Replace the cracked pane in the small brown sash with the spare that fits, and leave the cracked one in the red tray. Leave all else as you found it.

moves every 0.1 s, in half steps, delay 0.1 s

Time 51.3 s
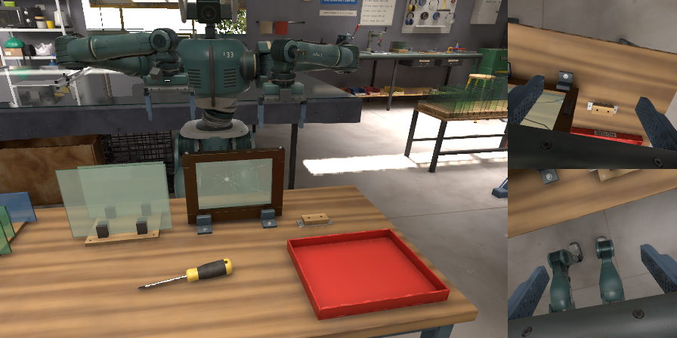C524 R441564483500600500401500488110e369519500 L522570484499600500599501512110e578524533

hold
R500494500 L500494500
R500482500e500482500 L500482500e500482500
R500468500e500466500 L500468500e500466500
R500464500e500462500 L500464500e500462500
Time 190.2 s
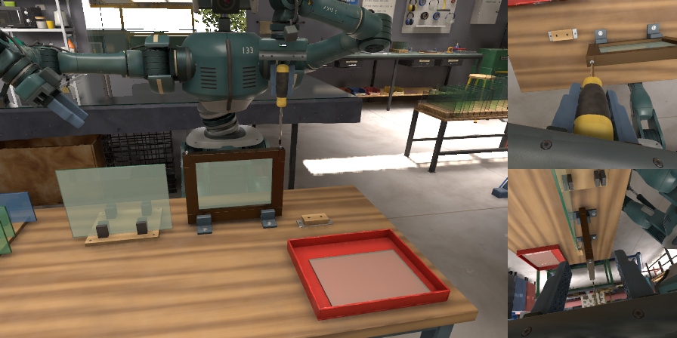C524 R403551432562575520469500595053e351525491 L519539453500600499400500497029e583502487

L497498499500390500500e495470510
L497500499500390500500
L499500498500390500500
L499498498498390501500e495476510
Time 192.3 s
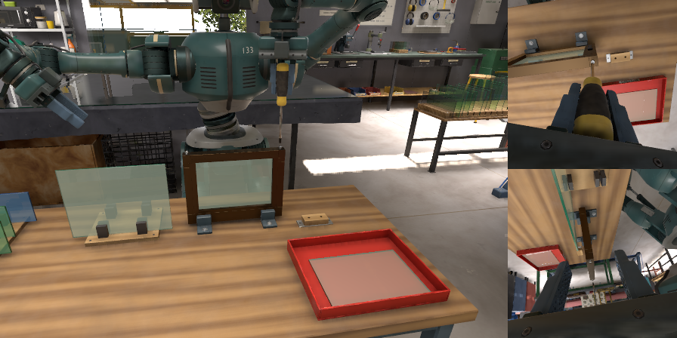C524 R403551432562575520469500595053e351524491 L519540452500600502597501477029e579485496

L498506501500588500500e507518488
L498508501500606500500
L498508501502610499500e509528485
L498508501502610499500e506526487
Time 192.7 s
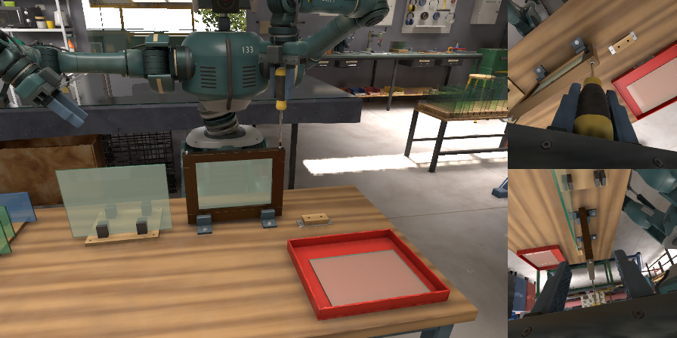C524 R403551432562575520469500595053e351524491 L519541452501600501573500431029e580488494

L498508501502610499500e507526488
L501508502503610501500e510526489
L501508502503608501500e510526489
L501508502503608501500e508526490
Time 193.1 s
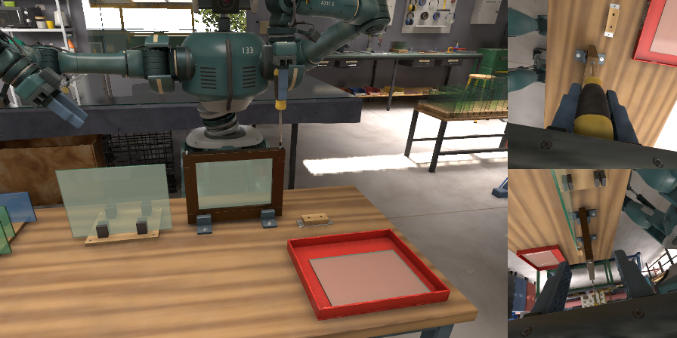C524 R403551432562575520469500595053e351524491 L519541453501600500492500400029e582494491

L501508502502610499500e508526490
L501508502502610499500e508526490
L501508502503610501500e508526490
L503508501503610501500e506528491
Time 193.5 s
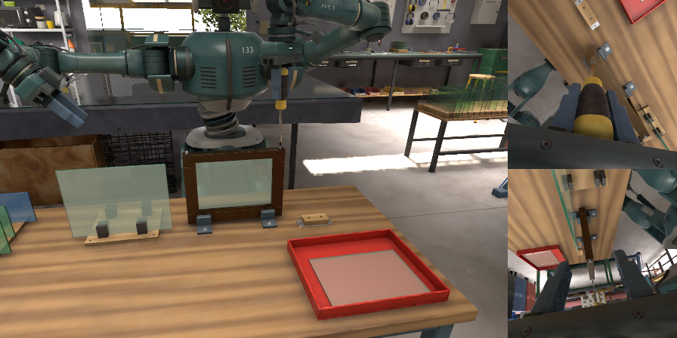C524 R403551432562575520469500595053e351524491 L519541453501600499430500428029e583497489

L503508501503610501500e506528491
L503508501502610499500e506528491
L501506502502602499500e505522492
L500498500503566501500
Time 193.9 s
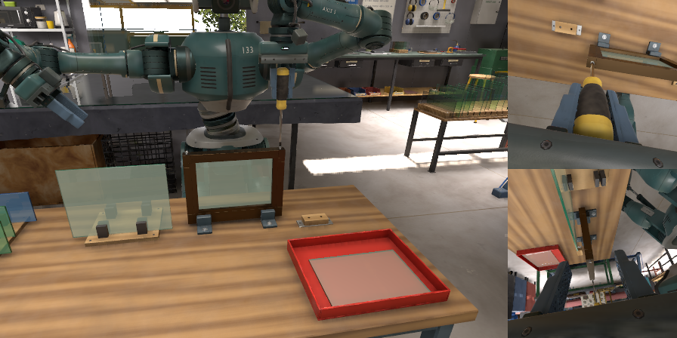C524 R403551432562575520469500595053e351524491 L519541453500600498400500500029e584502488

L500490500501518502500
L500484500500458500500
L498484501500410500500e497474509
L497492499500386500500e495470510
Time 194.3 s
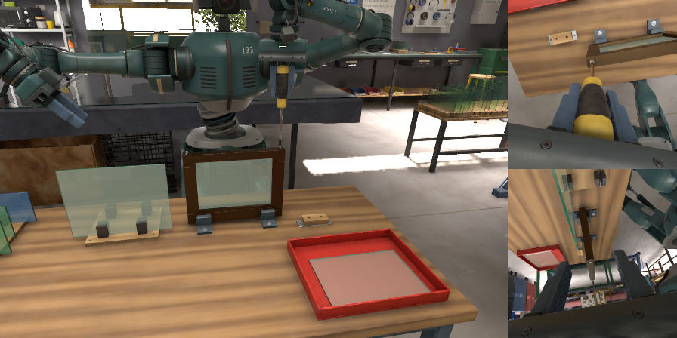C524 R403551432562575520469500595053e351524491 L519539453500600499400500506029e583501488

L497498499498382501500e496472512
L499500498498382501500
L499498498500382500500e495474510
L499498498500382500500
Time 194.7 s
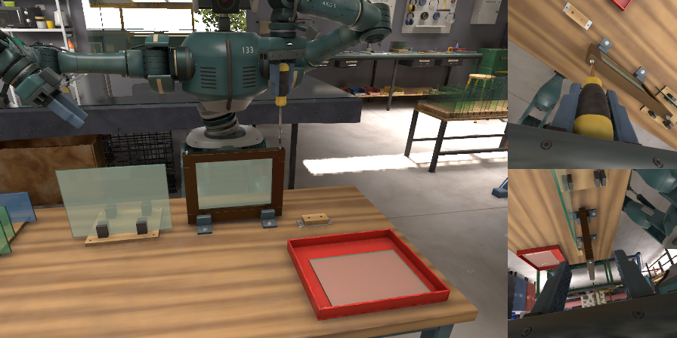C524 R403551432562575520469500595053e351524491 L519539453501600499423500436029e583497489

L499498498499382498500e492472513
L501500497500382500500
L501500497498380501500e493474514
L502500499498380501500
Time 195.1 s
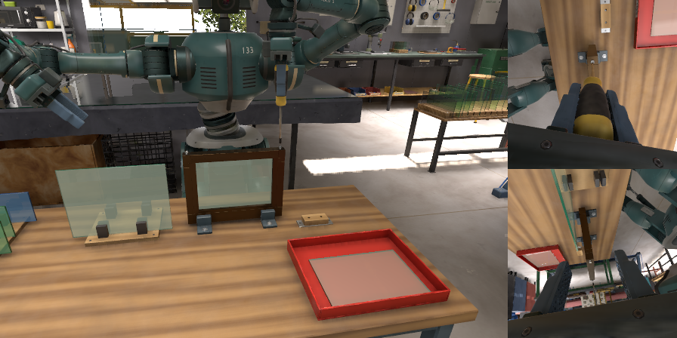C524 R403551432562575520469500595053e351525491 L519539452501600501510501400029e581490492

L502498499500382500500e494472516
L502498499500382500500
L502498499498382501500e490470518
L502500499498382501500
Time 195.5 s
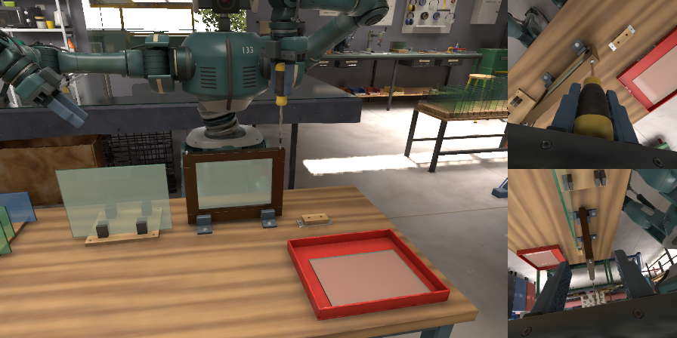C524 R403551432562575520469500595053e351524491 L519539452500600502582501443029e579484496

L502500499498382501500e489470519
L503500501500382500500
L503498501500382500500e485470521
L503498501498382501500
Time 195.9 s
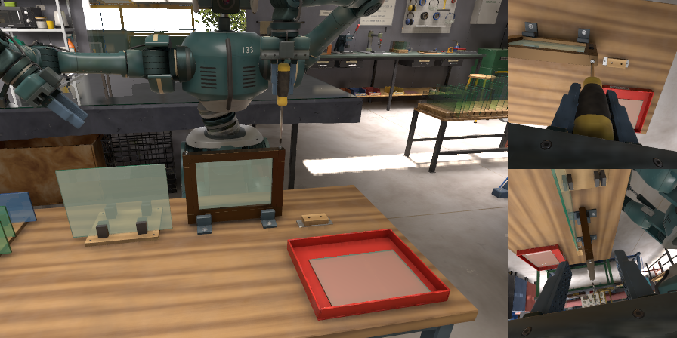C524 R403551432562575520469500595053e351524491 L519539452499600502597500526029e577478500

L501498502498382501500e482468524
L501500502498382501500e489480517
L501500502498390501500e497492507
L501500502500430500500
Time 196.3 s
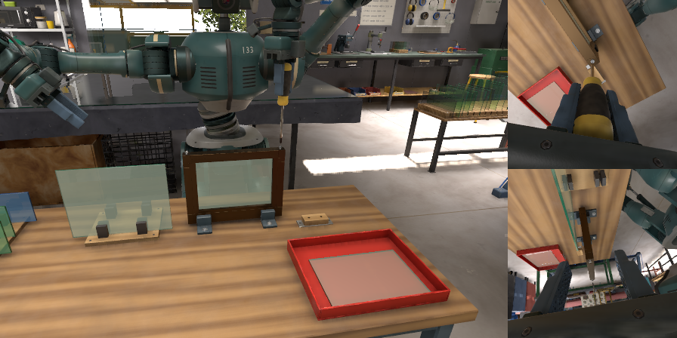C524 R403551432562575520469500595053e351524491 L520538452498600500552501585029e574474503

L500500500500472500500
L500500500
hold
L500500500500502500500
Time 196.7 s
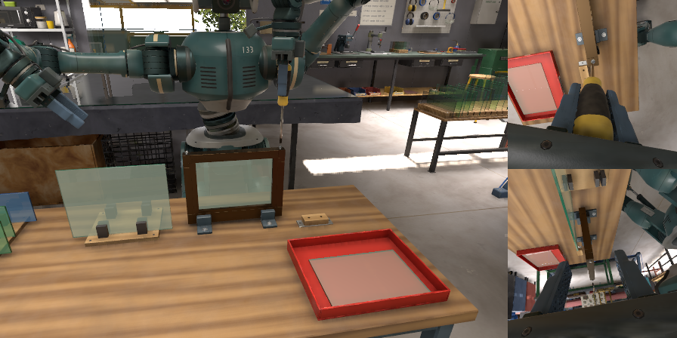C524 R403551432562575520469500595053e351524491 L520539453499600500523500597029e574474504

L500504500500508500500
L498508501500512500500
L499514503
L498518501500512500500
